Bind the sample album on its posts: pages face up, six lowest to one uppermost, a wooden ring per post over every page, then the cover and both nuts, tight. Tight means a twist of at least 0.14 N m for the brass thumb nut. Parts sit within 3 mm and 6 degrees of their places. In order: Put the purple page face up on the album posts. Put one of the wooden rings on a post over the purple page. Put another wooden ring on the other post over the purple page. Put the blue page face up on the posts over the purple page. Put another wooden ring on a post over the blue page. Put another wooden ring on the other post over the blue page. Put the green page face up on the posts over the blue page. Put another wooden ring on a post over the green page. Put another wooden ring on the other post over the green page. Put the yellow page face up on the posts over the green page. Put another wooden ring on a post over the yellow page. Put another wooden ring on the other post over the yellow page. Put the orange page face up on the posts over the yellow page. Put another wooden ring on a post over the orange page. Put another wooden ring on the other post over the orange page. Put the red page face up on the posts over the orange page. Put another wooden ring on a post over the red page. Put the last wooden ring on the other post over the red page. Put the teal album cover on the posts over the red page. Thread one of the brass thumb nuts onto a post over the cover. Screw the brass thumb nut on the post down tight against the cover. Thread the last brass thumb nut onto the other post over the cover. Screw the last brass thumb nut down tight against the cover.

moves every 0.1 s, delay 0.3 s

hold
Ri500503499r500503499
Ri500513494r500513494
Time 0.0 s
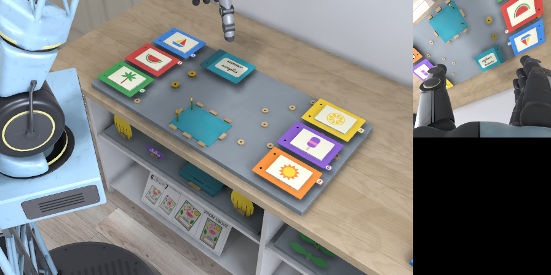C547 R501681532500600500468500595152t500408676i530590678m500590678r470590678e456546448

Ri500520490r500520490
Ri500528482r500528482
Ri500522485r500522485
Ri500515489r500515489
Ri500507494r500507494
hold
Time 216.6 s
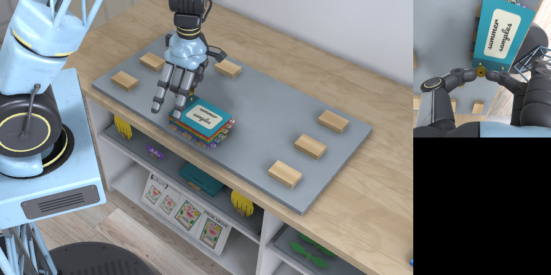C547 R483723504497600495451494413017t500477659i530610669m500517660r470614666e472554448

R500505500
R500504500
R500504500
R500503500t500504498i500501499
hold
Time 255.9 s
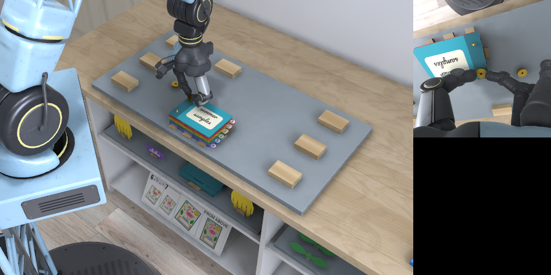C547 R484728504499600497452503588016t500477657i530620661m500517660r470619662e456554468

R501500498500546497500i500492505r500493505
R501500498500536497500
R501500499500520499500i500496503m500495498r500496502
R500500499500508500500i500497502r500498501
R500501499500501500500t500501499
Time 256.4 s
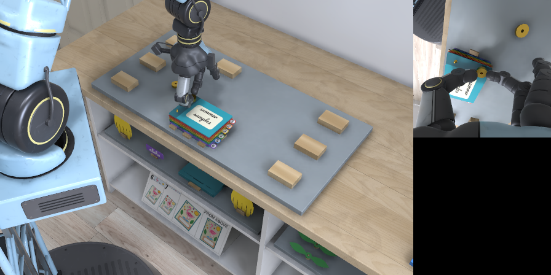C547 R484728503501600497540502591016t500478658i530609668m500517660r470608669e445554476

hold
Rt500502499i500501500m500493497r500501499
R500500499500500500500t500506497i500502499m500487493r500502499
R500500499500501500500t500507497
R500500499500502500500t500508497m500486493
R501500499500502500500t500508496m500485492
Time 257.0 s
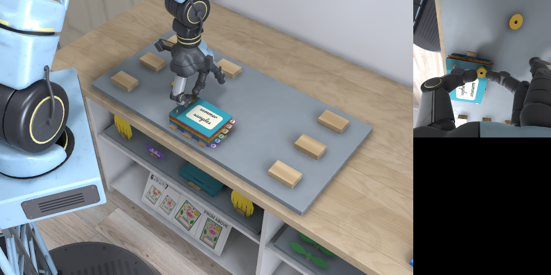C547 R485728503502600497552502585016t500478657i530606671m500517660r470606671e443554478

R501500499500503500500m500484492r500499500
R501501499500504499500t500509496i500499500m500483491
R500501499500505499500t500509495i500498501m500482490r500498501
R500501499500505500500e495501505
R501501499500506500500t500510495i500498501m500481489r500498501e496502505
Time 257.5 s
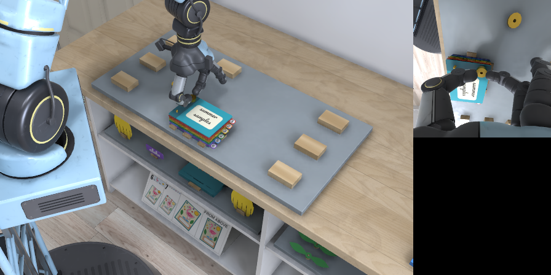C547 R485728503502600496556502583015t500479658i530607670m500517660r470607670e443554478

R500501499500506499500
R500501499500508499500t500511494i500497502m500480488r500497502
R501501499500509500500
R501501499500509500500t500512494i500497502m500478487r500497502
R500501499500510499500
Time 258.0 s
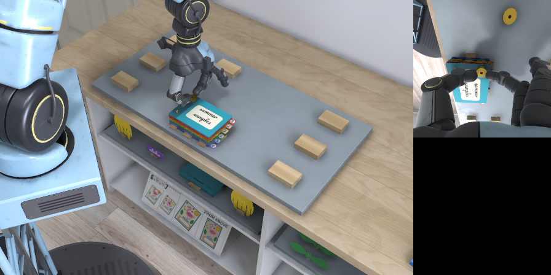C547 R485728503502600496564501577015t500479658i530604671m500517660r470604671e440554480

R500501499500511499500t500513493i500497501m500477486r500497501
R500501499500511499500
R500501499500512499500t500514492i500497501m500475484r500497501
R500501499500512499500
R500501499500512499500t500515491i500497501m500474483r500497502
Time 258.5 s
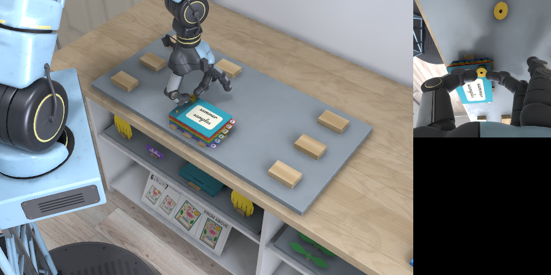C547 R485728503502600496577501564016t500478658i530601673m500517661r470601673e438555481

R500501499500511499500
R500501499500509500500t500516491i500497502m500473483r500497502
R499501499500507500500
hold
hold
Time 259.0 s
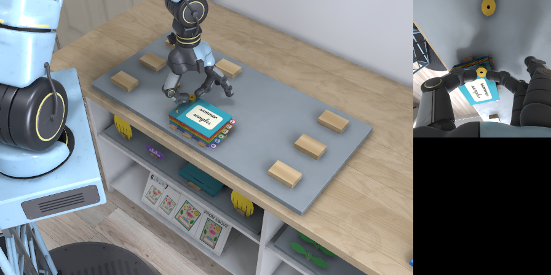C547 R485728503503600496588499548017t500478658i530597675m500518661r470597675e436555483

hold
R499501499500504500500
R499501499500507500500
R499501499500508499500
R499501499500508499500
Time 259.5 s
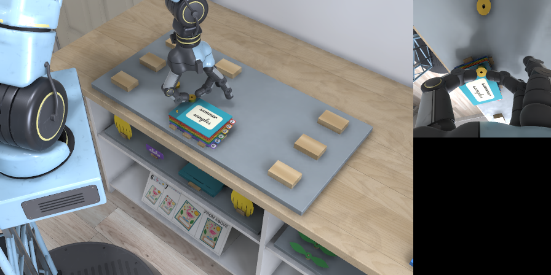C547 R485728503503600496590499543017t500478658i530595676m500518661r470595676e435555483

R499501500500508499500
R500501500500507500500
hold
R500501499
R500501499500501500500
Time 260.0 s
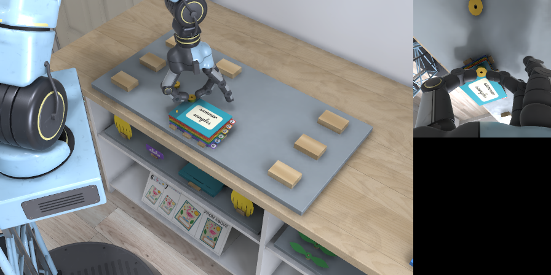C547 R485728503503600495595498531016t500478659i530595676m500518661r470595676e434556485

hold
Rt500513493m500478487r500499500
Rt500505498m500491496
R499500499t500499500m500500501r500501500
Rm500501500r500501500
R499499499t500499500
R500499500t500498500m500502500
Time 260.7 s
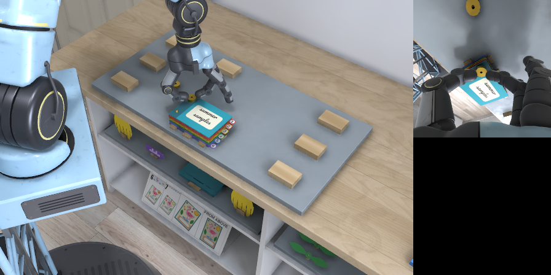C547 R485728503503600495596499528017t500478659i530595676m500517661r470594676e434556485

Rt500496500m500503500
Rt500495500i500512494m500506500r500512494
Rt500497499i500517491m500505499r500517490
Ri500517490r500517490
R500495501500499500500i500515489r500514490
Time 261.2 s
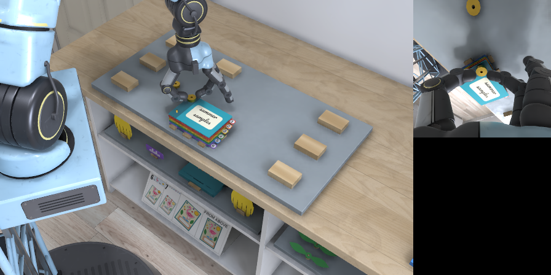C547 R485728503503600495596499528022t500475659i530595676m500520661r470596676e433556485

R499490502500498500500t500501500i500513490r500513490
R494488511501495500500i500511491r500510492
R489491522501492499500r500507494
R484495533502488499500
R480499540502485500500e487502507
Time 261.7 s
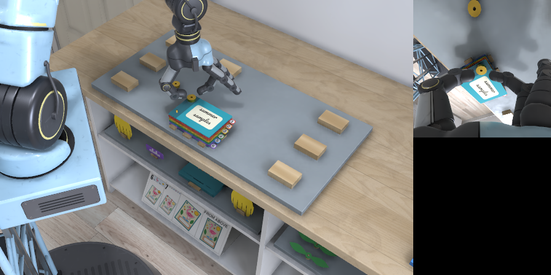C547 R484725503503600495595499530028t500473658i530620661m500524660r470620661e432555484

R481505541503485500500r500502498e492505511
R482511539503485500500r500503497
R486518528503487500500
R492522517503489500500
R497522508502493500500
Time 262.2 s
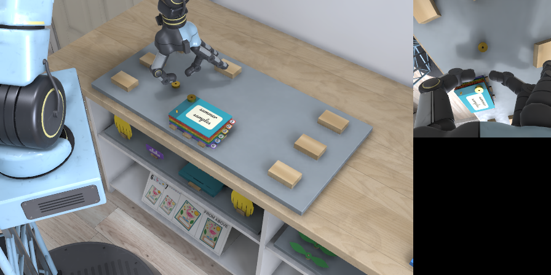C547 R475725521504600500586496551027t500474658i530624657m500524660r470622659e426555486

R499518503
R499511500501499501500
hold
R501500499501500500500
hold
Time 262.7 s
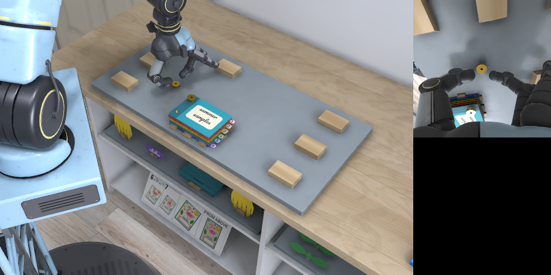C547 R472734528504600503578495562027t500474658i530624657m500524660r470622659e430561493

hold
R500503500
R500506501t500502500m500498500r500503497
R501507501t500505500m500495500
R501505500m500495500
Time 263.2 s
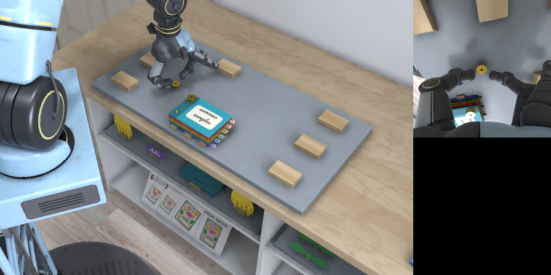C547 R472735528504600504578495562027t500474658i530624657m500524660r470622659e432561492

R500503500t500504500m500495500r500503497
Rt500503500m500495500
Rt500503500m500495500
Rt500499499m500498499r500503497
Rt500501498i500495505m500496497r500500499
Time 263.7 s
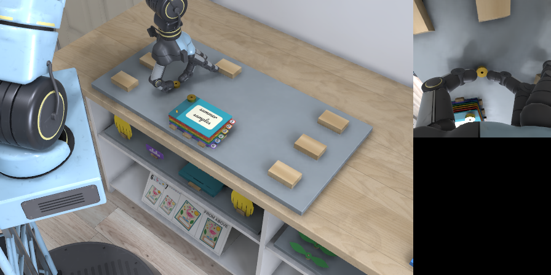C547 R472738528504600504578495562018t500478658i530624657m500519660r470621660e434563494

Ri500493506r500497502
Rt500503499i500493506m500495498r500497503
Ri500493505r500498501
R500498500
R500495500500498500500i500501499r500499501
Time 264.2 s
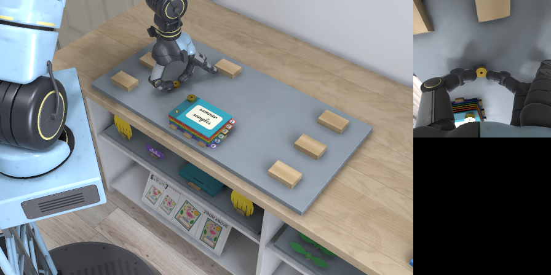C547 R472738529504600504578495562017t500477658i530619662m500518660r470615665e434563494

R500492499500496500500i500503498r500494504
R501488499500485500500
R501484499500472500500r500499500
R501481498500464500500
R500481497500461500500
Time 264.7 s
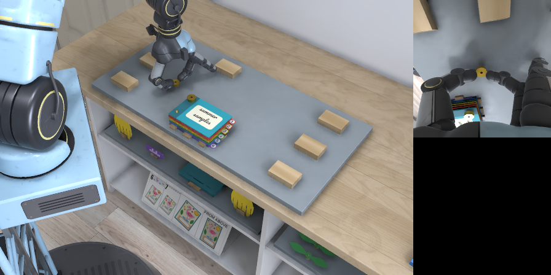C547 R472735528504600504575495566017t500478658i530611668m500518660r470612668e433562493

R500482495500461500500
R501483494500461500500e512488476
R501483492500461501500e511489476
R500484490499462501500e512490475
R500486488500462500500e513491474
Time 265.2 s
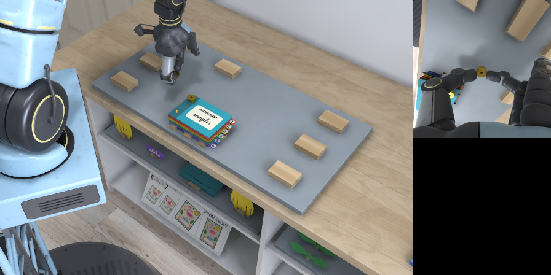C547 R472726527501600506520494598017t500478658i530614666m500518660r470607671e439555481

R500488486500462500500
R500490485500461500500
R500493484500461501500
R500494483500462501500
R500496482500462500500
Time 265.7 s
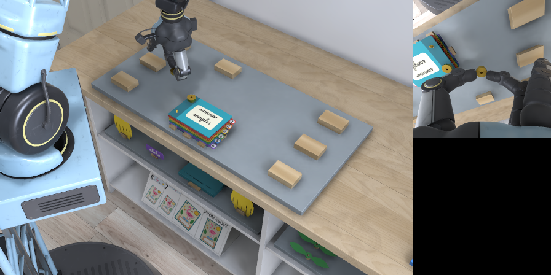C547 R472719521498600505452494588017t500478658i530614666m500518660r470607671e445550468

R499498482500461500500
R499499481499461500500
R500499481500462500500
R499500481500462500500e508499486
R499501481500461500500e507499487
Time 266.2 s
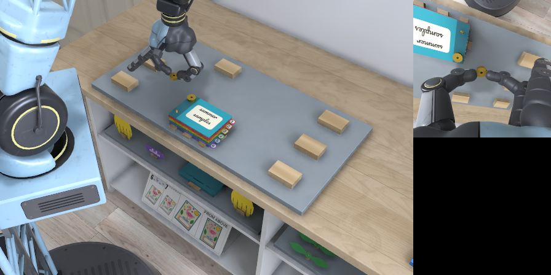C547 R472717512495600502407495536017t500478658i530614666m500518660r470607671e452547458

R499501482500461500500
R499501481500462500500
R499501480499462500500
R499502481499462500500
R499503481500462500500
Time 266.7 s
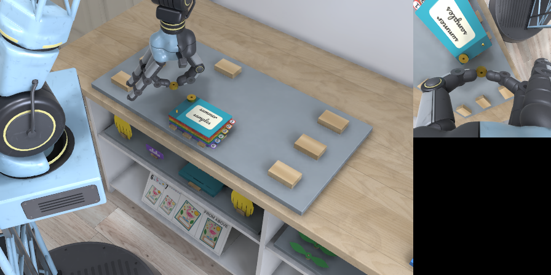C547 R472717503495600499406495468017t500478658i530614666m500518660r470607671e457547450

R500506484500467500500
R500509489500475500500
R499509496500486501500
R500504498
R500500499500499500500
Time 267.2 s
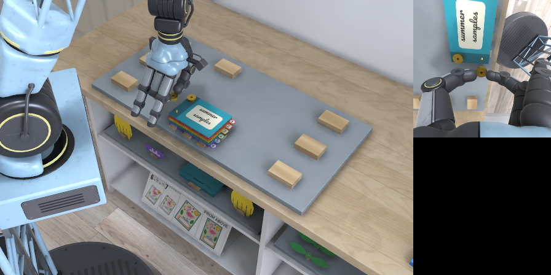C547 R472719493497600496444495417017t500478658i530614666m500518660r470607671e461547443

hold
R500500500
R504503498
R507506495
R507509496
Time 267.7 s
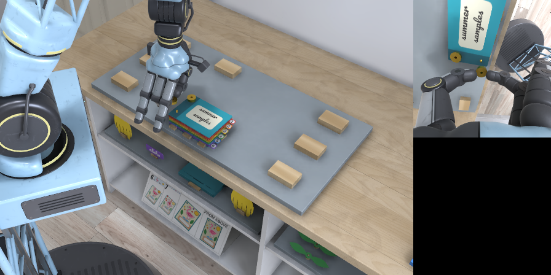C547 R472721493497600496451495413017t500478658i530614666m500518660r470607671e464548444

R503509498e511507503
R500508500e510506504
R500507500e506504505
R500505500e503503505
R499504500e502503504
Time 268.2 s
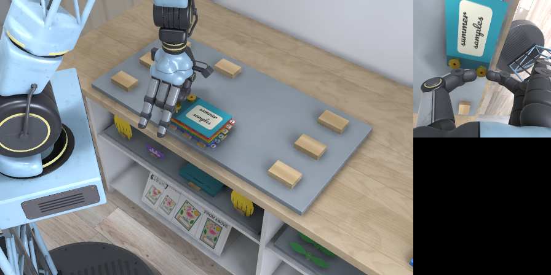C547 R474724491497600496451495413017t500478658i530614666m500518660r470607671e468550444

R500504500e501502504
R500504500e501502504
Re501502503
R500502500
hold
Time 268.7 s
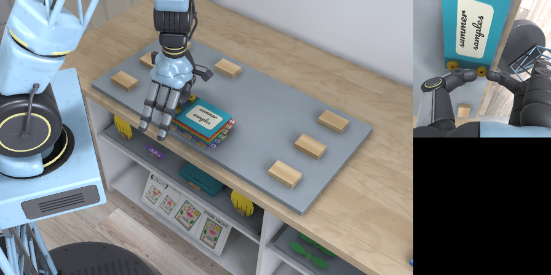C547 R474727492497600496451495413016t500478658i530614666m500518660r470607671e470552447

hold
R500501500500501499500
R500501500500505499500
R500500500501511498500
R500500500502523498500
R500501500503534497500t500504498m500496499
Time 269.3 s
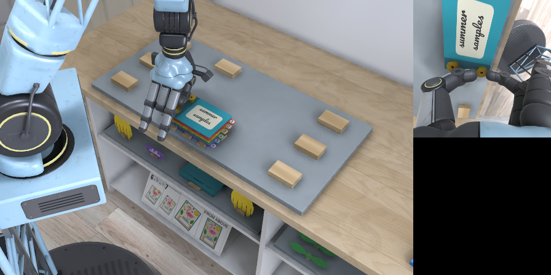C547 R474727492497600496451495413016t500478658i530614666m500518660r470607671e469552447

R500501500503546497500
R500500500502554497500
R501500500502559498500
R501500500502560498500
R501500499503560499500
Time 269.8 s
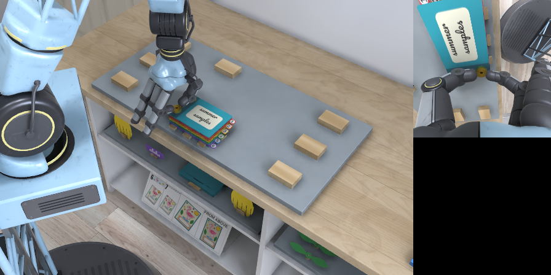C547 R474727492500600500417500445016t500478658i530614666m500517660r470608671e462550452

R501501499503560499500
R501501499503561500500
R500501499503561500500e482500515
R500501499503560500500
R500500499503560500500
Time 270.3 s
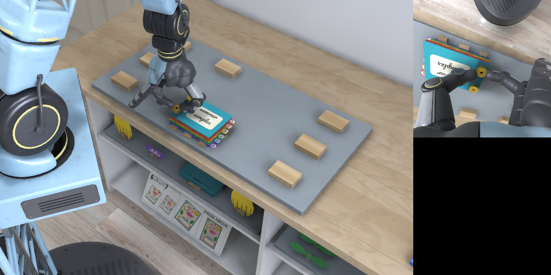C547 R475727492504600503411502546016t500478658i530614666m500518660r470608670e452548459

R500501499504560501500
R500501499504560500500
R501501499503560500500e481502517
R500501499503560500500
R500501499504560500500e479504518
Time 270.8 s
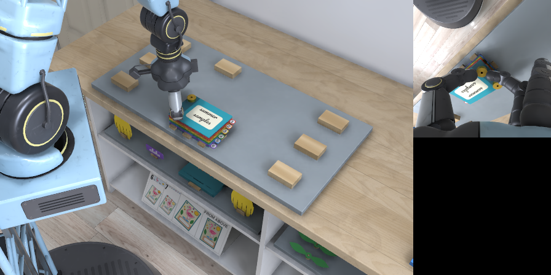C547 R475727492506600504500496600016t500479658i530614666m500518661r470608670e444548465

R500501499504560500500
R500501499504560500500
R500501499503560501500
R500501499503559501500
R500501499503556500500
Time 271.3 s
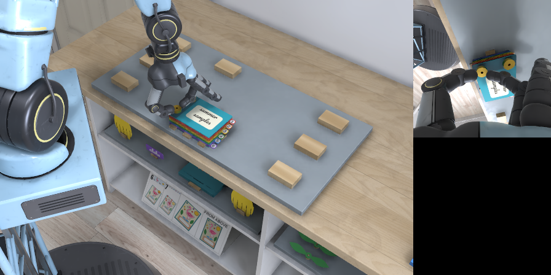C547 R475727491508600502588492546016t500479658i530614666m500518661r470608670e434549474

R499501499503554500500e474511524
R499501499503552500500
R499501499502550500500
R499501499502548500500
R499501500503548500500e477515521
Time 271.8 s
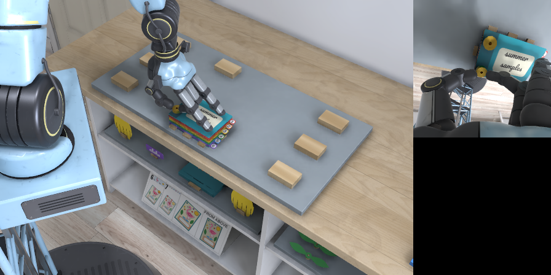C547 R475727491508600500585493447016t500478658i530614666m500518661r470608670e421553484

R499501500503548500500
R500501500503548500500
R500501500503548501500e482516518
R500501500503547501500
R500501500502546501500t500503498m500497499r500506496
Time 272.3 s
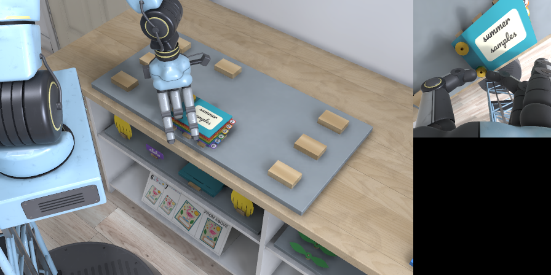C547 R474727491507600499513498401016t500478658i530614666m500517660r470608670e409560495

R500501500502542500500t500502499m500499500r500503498
R500501500502537500500t500499500m500500501r500499500e489512512
R500501500502525500500m500501500r500497502
Rt500499500r500497502
Rt500498500m500502500r500500501
